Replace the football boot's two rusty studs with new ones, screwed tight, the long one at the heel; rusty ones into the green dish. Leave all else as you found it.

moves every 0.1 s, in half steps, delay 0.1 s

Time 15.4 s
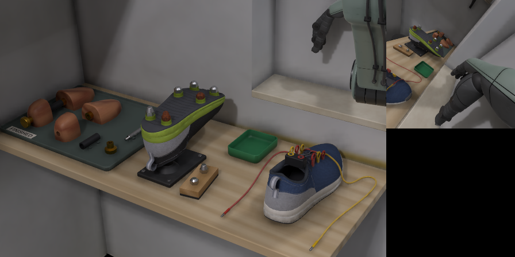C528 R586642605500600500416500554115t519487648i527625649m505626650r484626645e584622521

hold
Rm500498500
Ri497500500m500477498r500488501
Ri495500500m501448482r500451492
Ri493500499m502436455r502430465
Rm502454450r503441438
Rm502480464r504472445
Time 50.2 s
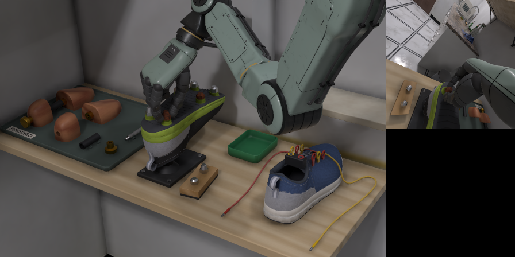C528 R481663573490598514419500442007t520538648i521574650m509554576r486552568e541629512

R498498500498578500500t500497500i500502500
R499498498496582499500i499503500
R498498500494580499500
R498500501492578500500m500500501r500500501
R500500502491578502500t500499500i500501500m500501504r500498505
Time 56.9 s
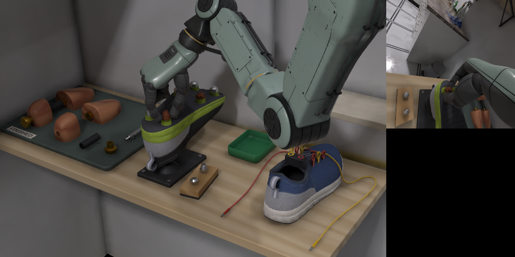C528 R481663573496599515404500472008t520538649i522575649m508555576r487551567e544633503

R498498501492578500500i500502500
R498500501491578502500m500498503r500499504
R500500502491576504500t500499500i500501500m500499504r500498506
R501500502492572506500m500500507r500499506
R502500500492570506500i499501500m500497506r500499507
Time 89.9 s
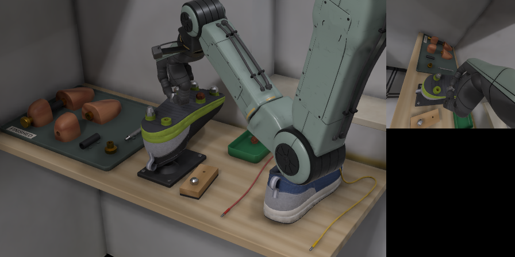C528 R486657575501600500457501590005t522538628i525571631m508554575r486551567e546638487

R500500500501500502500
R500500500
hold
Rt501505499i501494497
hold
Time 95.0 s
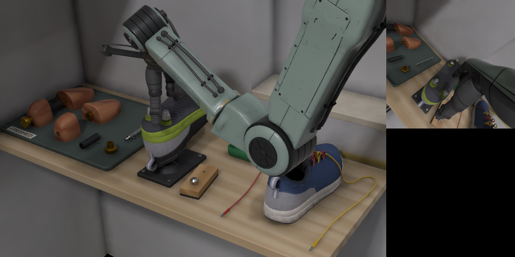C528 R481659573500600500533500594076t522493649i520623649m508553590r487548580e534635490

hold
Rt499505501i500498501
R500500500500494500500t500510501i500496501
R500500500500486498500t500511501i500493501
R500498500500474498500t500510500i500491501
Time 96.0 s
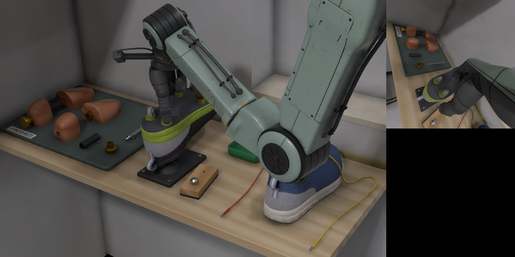C528 R481658573503600500493500600049t520511649i520605650m508553590r487548580e540637487

R500498500500456498500t500509500i500489500
R500496500502456499500t500508500i500489500
R500498500502456499500t500509500i500489500
R499498498501454496500t500509500i500489500
R499498498501454496500t499510500i500490500
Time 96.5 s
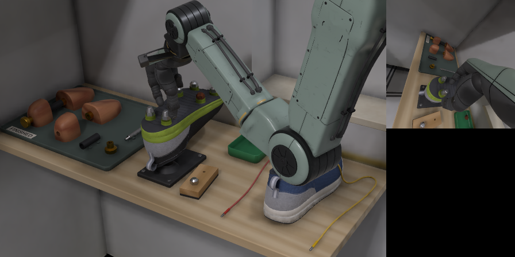C528 R481658573505600503452500588026t520525649i520588650m508553590r487548580e544638486

R500498500502456499500t500502499i500496499m500500499
R500498500502456499500t500499500i500499500m500499500
R500498498502454499500t500501500i500498500m499500500
R500498498502454499500t500502500i500499500m499500500
R500498500502456499500t501507499i501494499m500500498r500500498
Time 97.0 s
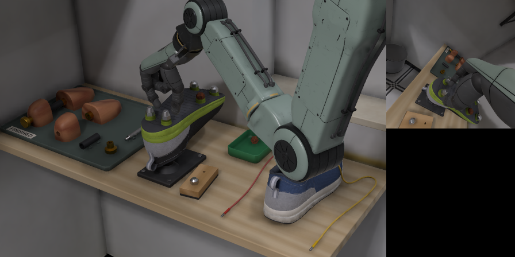C528 R481657573506600508419500559017t519530649i520580650m508552589r487548580e546638489

R500498500502456499500t500502500i500499500m501500500r500500501
R500500500500456498500t500503500i500498500r500500499
R500498500502456499500t499499500i499501500m500500501r500500501
R500498498502454500500
R500498498502454500500t500499500i500501500
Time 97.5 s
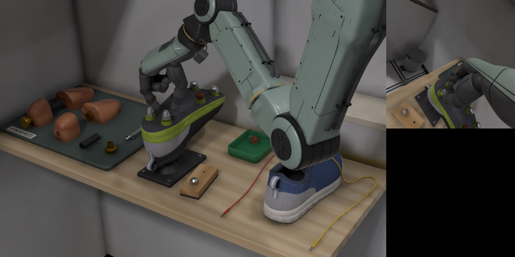C528 R481657573503599513402500520012t519534648i520578650m508552589r487548579e545636495

R500498500502456500500
R502498500502458500500
R502498500502460500500
R500498500502470500500
R500498500502482500500
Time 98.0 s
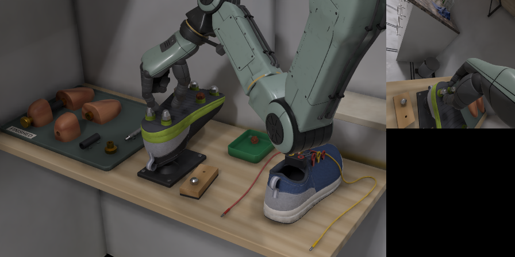C528 R481656573496599515402499480013t519533649i521579650m508552589r487548580e544633503

R500500498500492498500
hold
hold
hold
R500510500
R500520500
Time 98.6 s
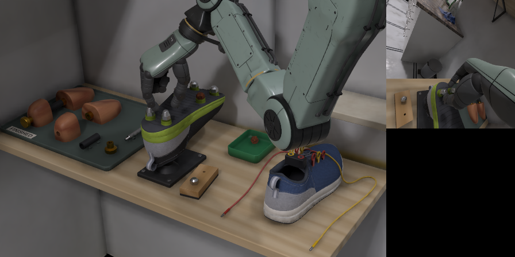C528 R481656573496599516403500474013t519533649i521579650m508552589r487548580e543633504

R500524500
R500524500
R500520500
R500512500
hold
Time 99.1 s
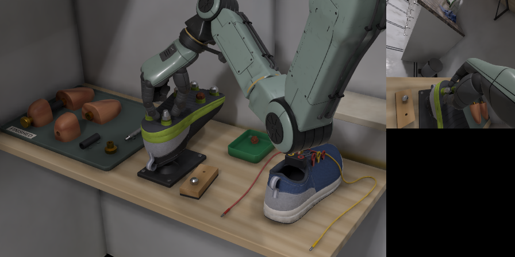C528 R481662573496599515403500474013t519533649i521579650m508552589r487548580e544633503

hold
R500500500
hold
Rt500502500
Rt500505500i500497500
hold
R500500500500502500500t500504500i500497500
Rt500504500i500496500
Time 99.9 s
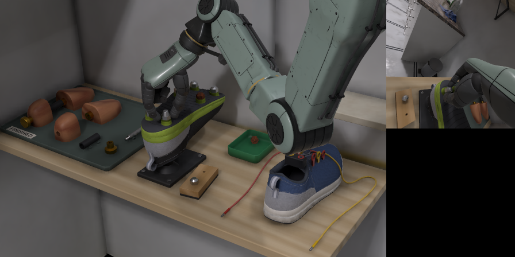C528 R481663573496599515403500475008t520538649i521576650m508552589r487548580e544634503

R500500500500502500500t500501500
R500500500500506500500t500499500i500496500
R498500500498520500500t500501500i500499500
R498500500496538501500t501509498i501494498m500500499r500500498
R500500500494556501500t501516495i502487495m500500496r500500496
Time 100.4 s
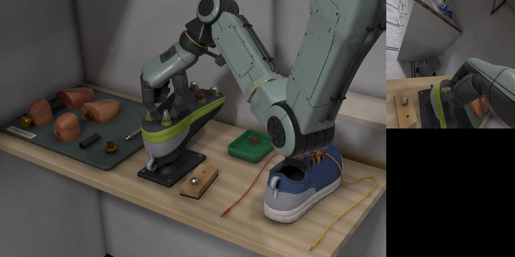C528 R480663573498599515401500486006t519538649i521573650m508552589r487548580e545634501

R498500500494570501500t502520494i503483494
R498498500493574502500t503518494m500500496r500500496
R498498501491572504500m500500496r500500497
R500498502491572504500t504518494m500500496r500500497
R500498502492572506500m500500496r500501497
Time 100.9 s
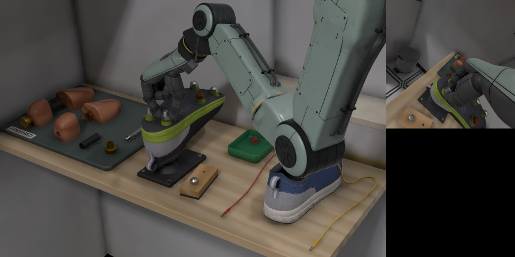C528 R481663573503600505413500549003t518540648i522572649m508553583r487549574e547638491

R500498502492570508500
R500498500494570509500m500500496r500501497
R500498500496570509500
R500498500496570509500m500500497r500501497
R500498500498570510500m500501498
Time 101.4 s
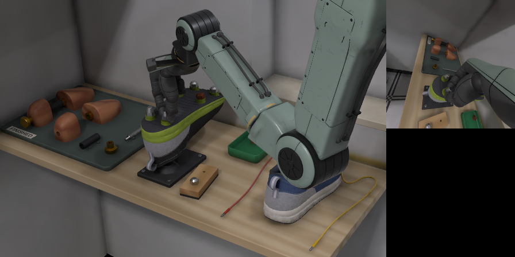C528 R481663573496600498462500593003t518540648i522572649m508553578r486550570e547639485

R500498500500568510500
R498498500500568510500t505519494m500501499r500501499
R498498500500570508500
R498498500502572507500
R496498499503576505500
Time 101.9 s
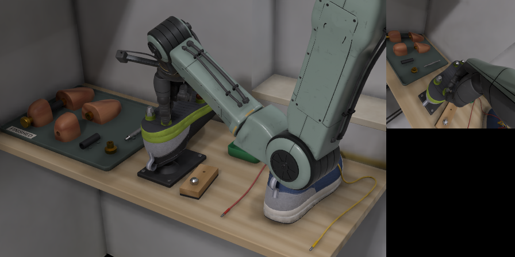C528 R481663573486599503527501596004t518540648i522572649m508554576r486551567e543638484

R496498499503580503500
R496498499501570502500
R496498501502556500500
R496496501500534500500
R497496503500514500500t507519494
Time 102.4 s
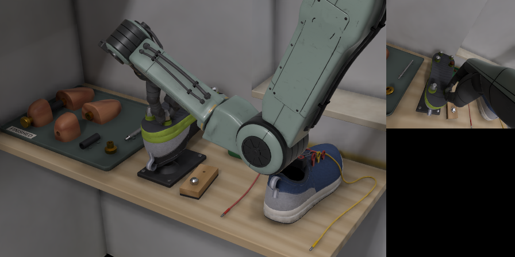C528 R481663572489598514578500563003t517541648i522572650m508554576r486551567e531634490

hold
hold
Rt504512497i501490497
R497498503500496500500t500503499i500498499
R499498504500480500500t499500500i500501500
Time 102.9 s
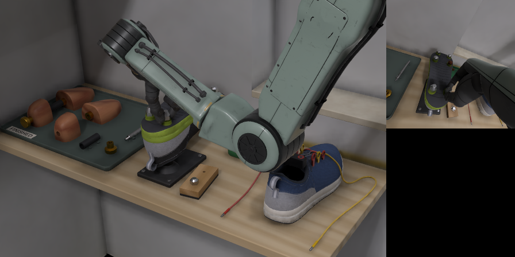C528 R481663572490598514580500561004t518540648i521572650m508554576r486551567e529634491

R499496504498460500500t500499500
R501496504498442500500
R501498502499428498500t501499500i500501500
R502498500497424495500t501497500i500504500
R501498502498426493500t500497499
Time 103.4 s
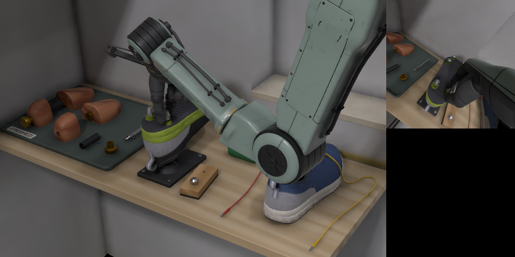C528 R481662573487599506542500591008t518537649i521575650m508554576r486551567e538637486

R500500502499428494500
R498500501500428492500i499500500
R498500501500430490500t500499500m500499503r500499503
R498500501502430490500t501499500i499500500m500499508r500499506
R498500500504430491500t501499501i500501500m500499509r500499506
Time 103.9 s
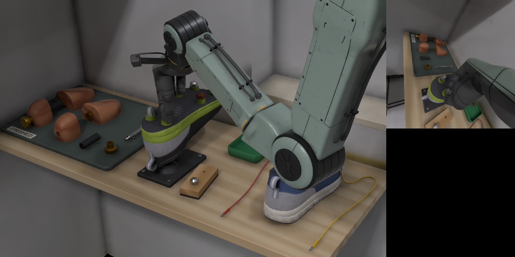C528 R481662573495600498475500597012t518534648i521577650m508553577r486551569e545639484

R498500500504430491500r500499507
R498500500506430491500m500501504r500499506
R499500498508430494500t501500500m500500503r500499505
R499500498508430494500r500499503
R500502498508430494500m499500502
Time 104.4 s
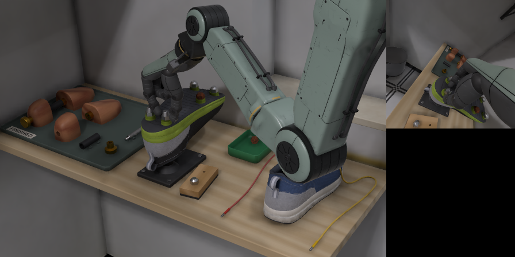C528 R480662573503600504420500560013t519533649i521578650m508553587r487549579e547638488

R500502498509428496500m499500502
R500500498509426498500
R502500499508424500500
R502500499506422499500m500500501
R504502499506420499500
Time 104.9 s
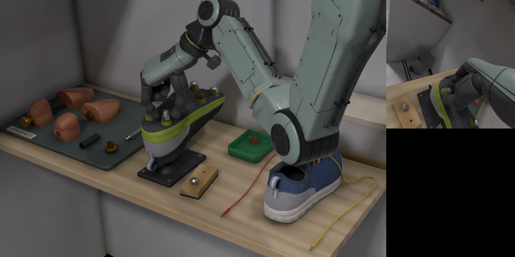C528 R481662573499599515400499494013t519533649i521578650m508552589r487548580e546636497

R504502501504418501500
R504502501500422500500
R502502500498436500500
R500502500498454500500
hold
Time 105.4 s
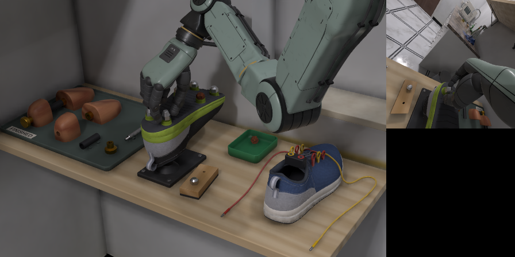C528 R481663573488598513426499433013t519533649i521578650m508552589r487548580e540628513

hold
R500498500500500500500
hold
hold
Rt500503500i500498500
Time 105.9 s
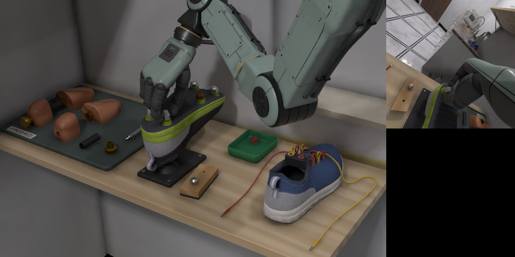C528 R481663573487598512430499428013t519533649i521578650m508552589r487548580e539627515

R500500500500502498500t500505500i500496500
Rt500505500
R500500498500502500500t500505500i500496500
Rt500504500i500496500
R500500500500506500500t500499500i500496500
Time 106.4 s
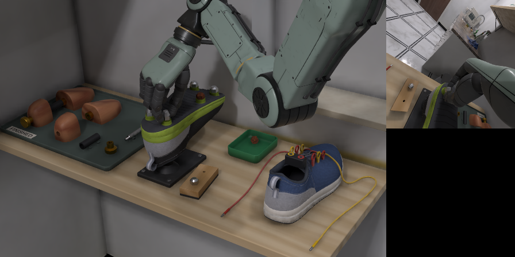C528 R481663573488599512429500429006t519539649i521574650m508552590r487548580e539627515

R498500500500522500500t500503499
R498500500500540500500t501511497i502490497m500500497r500500497
R500500500500562500500t502518494i503484494m500500496r500500496
R498500500498580500500t502519494i503483494
R498500500496584499500t502519494i503482494m500500496r500500497
